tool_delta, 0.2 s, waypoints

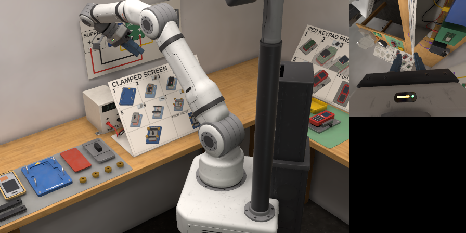R -169 637 1616, 72 70 2, -50 49 72, 33. Base. Camera 976, -2 50 87, 100 4 0

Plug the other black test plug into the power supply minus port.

R505498498500500500500 B500500500
